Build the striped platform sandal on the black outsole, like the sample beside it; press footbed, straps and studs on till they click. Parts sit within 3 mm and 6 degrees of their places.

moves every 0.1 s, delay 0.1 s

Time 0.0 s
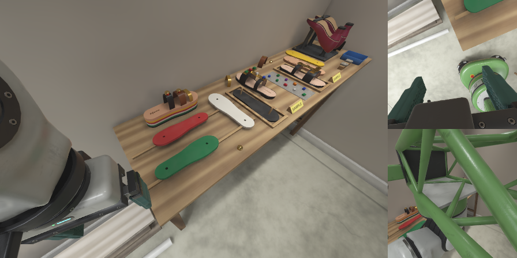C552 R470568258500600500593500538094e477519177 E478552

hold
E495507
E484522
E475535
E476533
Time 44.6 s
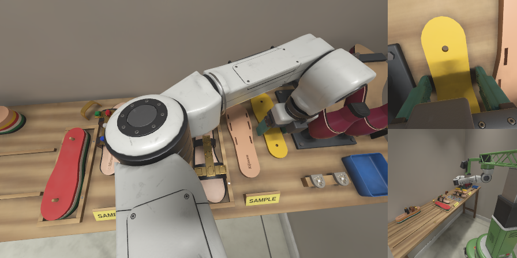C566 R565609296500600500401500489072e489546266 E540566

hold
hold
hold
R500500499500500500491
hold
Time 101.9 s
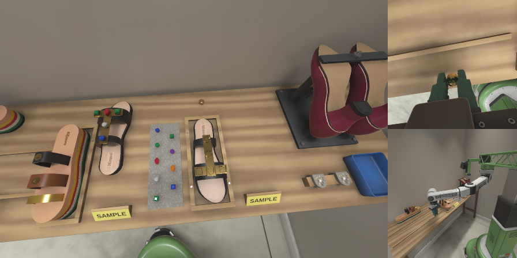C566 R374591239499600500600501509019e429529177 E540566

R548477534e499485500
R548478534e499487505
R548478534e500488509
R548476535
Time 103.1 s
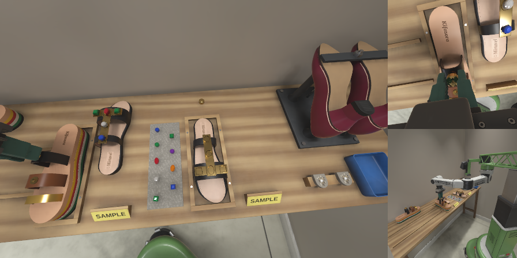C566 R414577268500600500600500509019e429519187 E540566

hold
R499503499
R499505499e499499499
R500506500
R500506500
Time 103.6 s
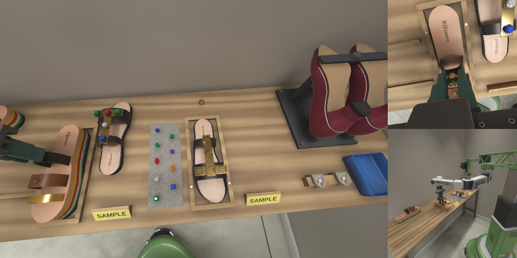C566 R413581268500600500600500509019e429522187 E540566

hold
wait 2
R500500500500500500510
R500500500500500500507
hold
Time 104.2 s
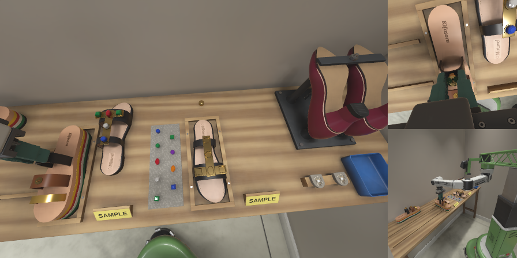C566 R413582268500600500600500509020e429523187 E540566

hold
R500498500
R500494499
R500491499
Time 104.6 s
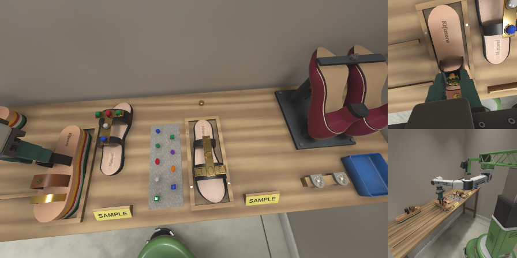C566 R413582268500600500600500509026e429522186 E540566

R500491500
R500493500
hold
hold
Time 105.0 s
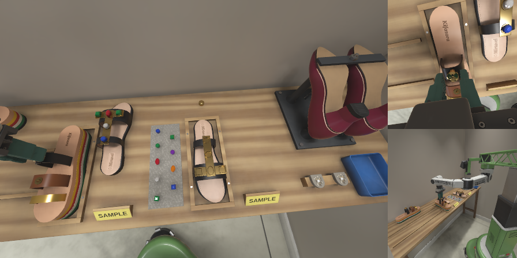C566 R413579268500600500600500509026e429521186 E540566

R500500500500500500474
hold
hold
hold
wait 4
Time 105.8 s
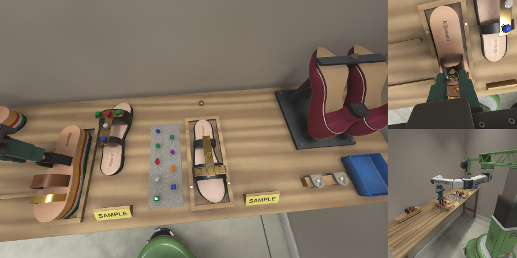C566 R413579268500600500600500509014e429521186 E540566

hold
hold
R500501500
R500505500
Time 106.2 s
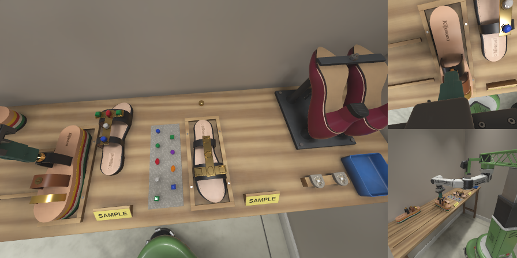C566 R413579268500600500600500509000e429521186 E540566

R501510500
R501512500
R500516500
R501517500
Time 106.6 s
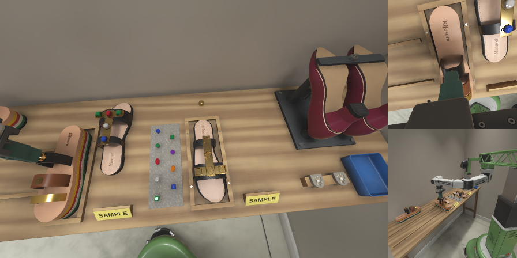C566 R413580268500600501600500509000e429522187 E540566

hold
hold
R501508500
R502499500
R507490504e501492501
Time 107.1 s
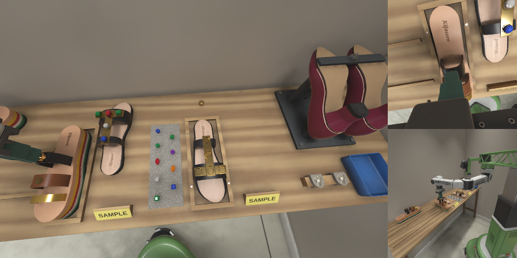C566 R413579268500600500600500509000e429522186 E540566

R516483509501500500536e501487504
R531489518503500500500e501492508
R544500527504500500500
R552511531504500500500
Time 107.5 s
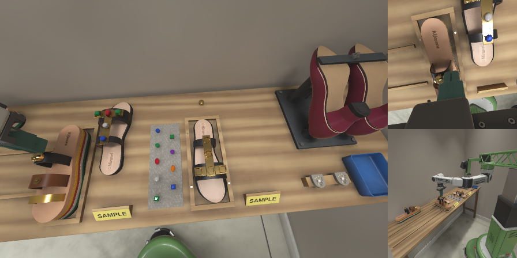C566 R425575275500600504600500509010e429518190 E540566

R553513532504500500500
R553515531505500500500e504509527
R553516531505500500500e505508530
R553516531505500500500e507507532
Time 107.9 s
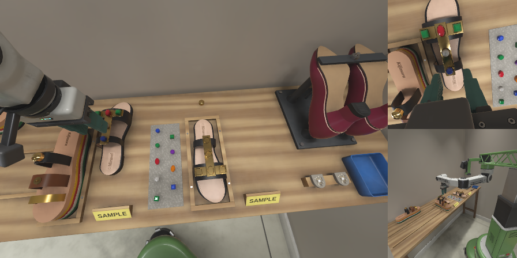C566 R448582288499600510600500509036e431523202 E540566

R554516532505500500500
R554515531505500501500
R554515531504500500500
R553515531504500500500e517509539
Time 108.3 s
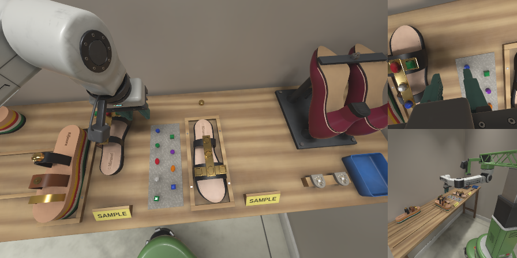C566 R470588302498599516600500509036e436527218 E540566

R553515532505500500500e521509541
R553515532505500501500e523508540
R552516531505500500500e527508541
R551515530505500500500
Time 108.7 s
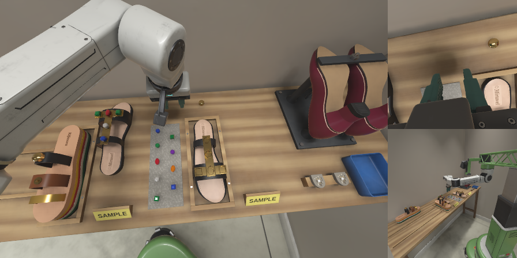C566 R492595315498597523600500509036e446531235 E540566

R547513527504500500500
R536509521503500500500
R523506514503500500500
R511503506
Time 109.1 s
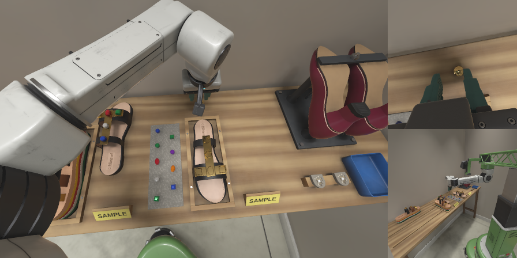C566 R508600324498596527600500509036e456534246 E540566

hold
R500499500
hold
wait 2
R499507500
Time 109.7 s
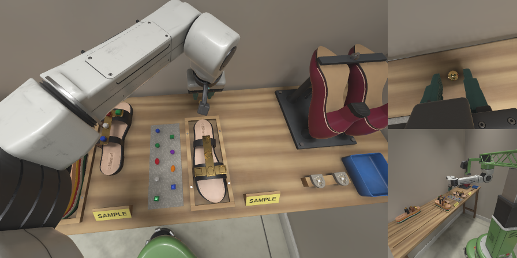C566 R509600325498596528600500509036e456535247 E540566

R499514500
R500518500e502506501
R501516500
R500512500
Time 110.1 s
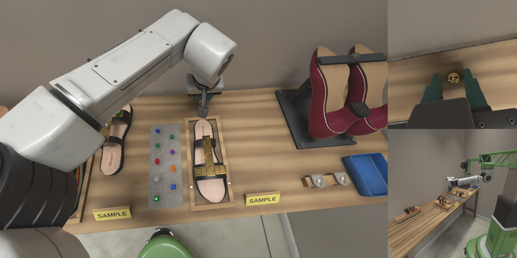C566 R509605325498596528600500509036e457537247 E540566

R500508500
hold
R500501500
R500500500500500500477
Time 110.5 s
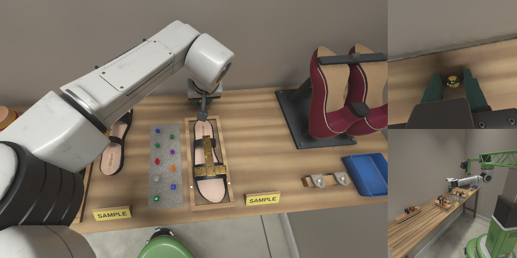C566 R509608325498596528600500509036e457539247 E540566

hold
hold
hold
hold
hold
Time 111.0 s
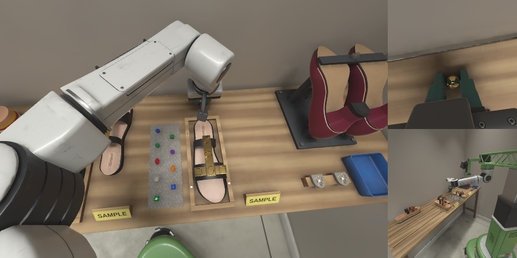C566 R509608325498596528600500509020e457539247 E540566

hold
hold
R500500500500500500493
R500500500500500500504
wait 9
R498491498
R495481496
R482471487
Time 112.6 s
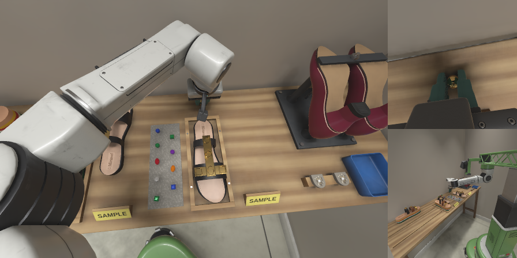C566 R508606325498596528600500509020e456537246 E540566

R469469477
R456473469e466484460
R451480465e467485455
R448486463e468489449
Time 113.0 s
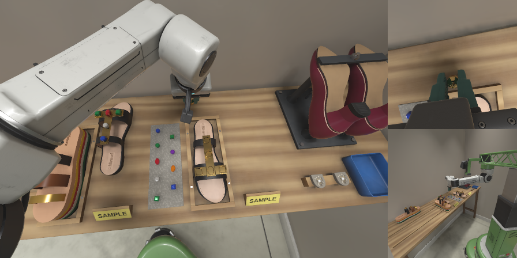C566 R494595315498596528600500509020e443531231 E540566

R448488462e472492447
R448488462e476495445
R448488462e481494446
R449488463e484495444
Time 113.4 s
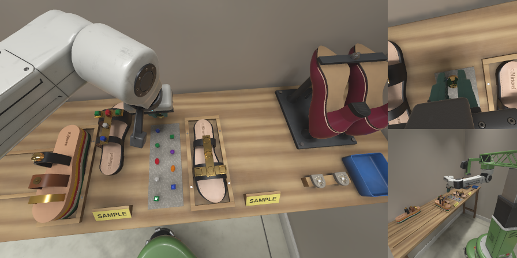C566 R472590299498596528600500509020e432528207 E540566

R448488463e488494445
R448488462e492496446
R448488462e495495447
R448488463
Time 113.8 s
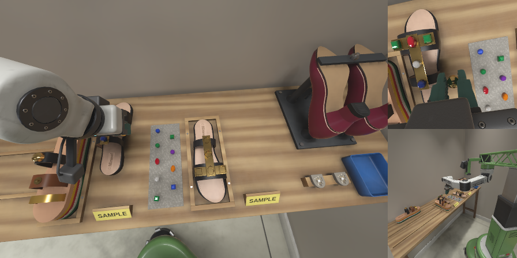C566 R451584283498596528600500509020e429526184 E540566

R448488463
R448487463e503496458
R449489463
R453492466
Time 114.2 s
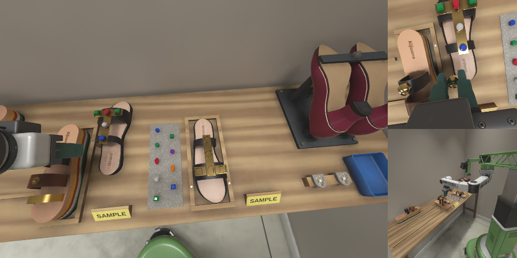C566 R429578267498596528600500509020e430524166 E540566

R461498471
R475505482e503503487
R489511492
R497509498
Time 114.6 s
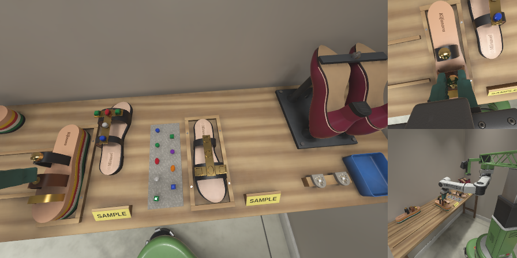C566 R415579257498596528600499509020e431527159 E540566

hold
hold
hold
R500502500
R500505500
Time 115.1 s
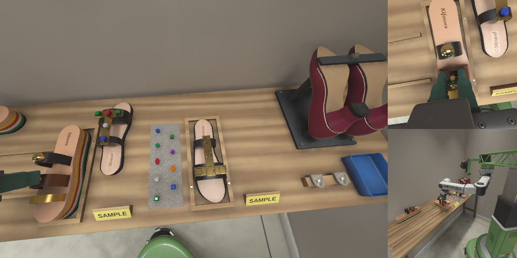C566 R414581256498596528600500509020e431528159 E540566

R500507500
R500506500
hold
hold
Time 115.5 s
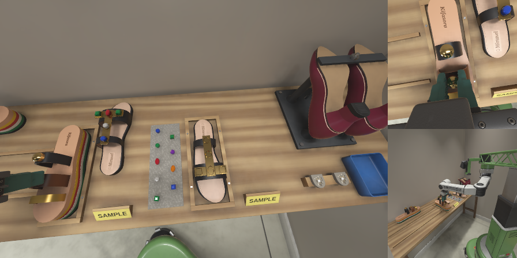C566 R414584257498596528600500509020e432529159 E540566

R500500500500500500510
R500500500500500500507
hold
hold
hold
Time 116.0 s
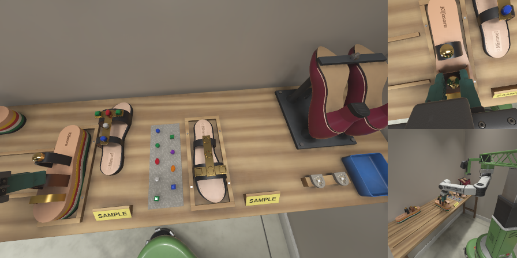C566 R414584257498596528600500509030e432529159 E540566

R500494499499500500500
R500489499496500500500
R500491499490500500500
R501497498484500499500
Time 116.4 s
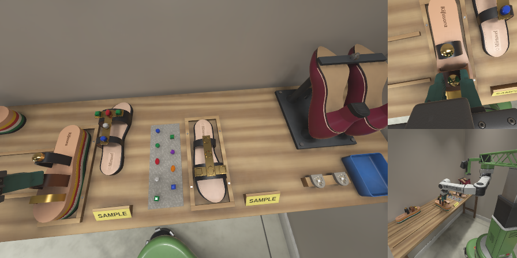C566 R414581256498597524600500509027e431525163 E540566

R501501497482500498500
R500500498484500498474
R500500498491500499500
R500500499497500500500
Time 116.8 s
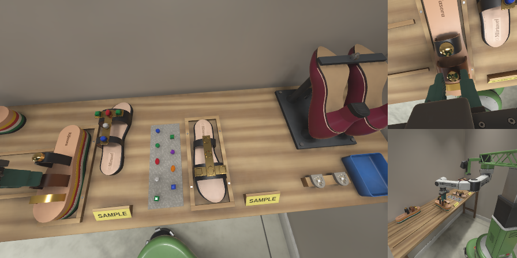C566 R414581255500600501600500509027e429520174 E540566

R500500499
hold
hold
hold
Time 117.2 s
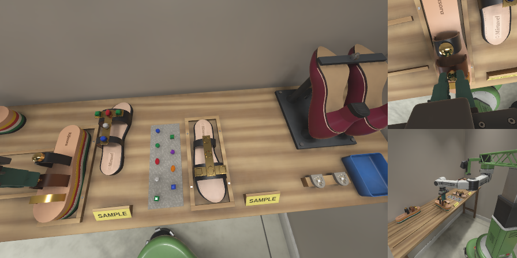C566 R415581255500600500600500509006e429520174 E540566

hold
R500500500
R500505500e500498501
R500510500e500501500
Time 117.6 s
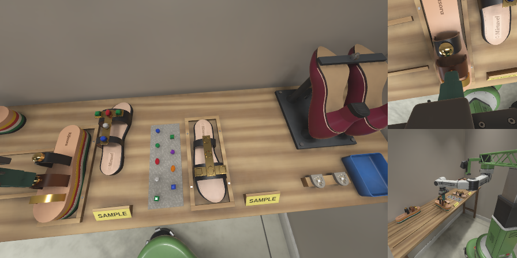C566 R415581255500600500600500509000e429520174 E540566

R500512500
R500516500
R500517499
hold
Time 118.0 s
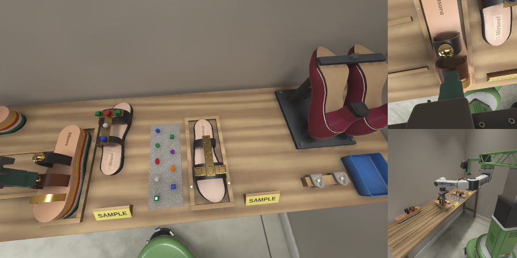C566 R415583256500600501600500509000e429520174 E540566

hold
R500509499
R500499499499500500540
R500483499499500500540
R500466497500500500540
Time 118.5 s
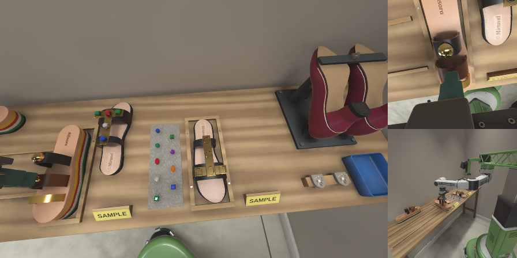C566 R415580255500600500600500509000e429519174 E540566

R500457490500500500540e503475490
R501458482500500500540e505473482
R502467482500500500540
R502479487500500500540
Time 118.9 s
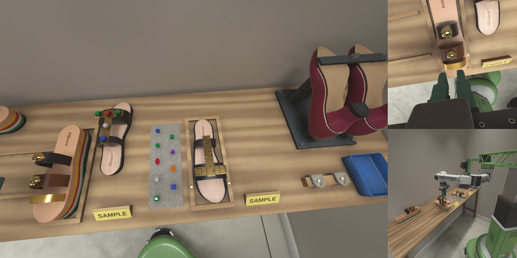C566 R415563249500600500600500509026e431509169 E540566

R501490494500500500540
R500497498500500500540
R500500500500500500540
R500500500500500500540
